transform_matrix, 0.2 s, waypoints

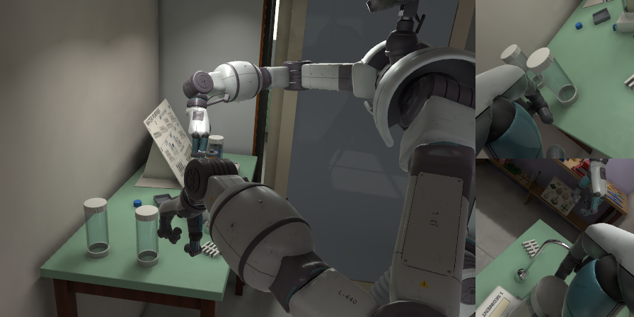R 625 -166 200, -2 0 -100, -19 98 1, 38, tips 21 18 153, 21 98 154, 9 55 92. L 562 251 134, 0 0 -100, -85 53 0, 18, tips 24 -31 133, 25 -86 136, 9 -54 93. Base. Camera 315 1028 663, 15 -93 -34, -98 -18 6
right matrix: -0.983 -0.185 -0.017 0.625 -0.185 0.983 0.004 -0.166 0.016 0.007 -1.000 0.200; gripper: 0.038; thumb: 0.021 0.018 0.153; index: 0.021 0.098 0.154; middle: 0.009 0.055 0.092
left matrix: -0.531 -0.847 0.000 0.562 -0.847 0.531 -0.001 0.251 0.001 0.000 -1.000 0.134; gripper: 0.018; thumb: 0.024 -0.031 0.133; index: 0.025 -0.086 0.136; middle: 0.009 -0.054 0.093
base: 0.000 0.000 0.000

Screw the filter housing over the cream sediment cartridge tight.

right matrix: -0.993 -0.116 -0.017 0.625 -0.116 0.993 0.006 -0.166 0.016 0.007 -1.000 0.200; gripper: 0.031; thumb: 0.021 0.022 0.153; index: 0.021 0.093 0.154; middle: 0.009 0.054 0.092
left index: 0.025 -0.085 0.135
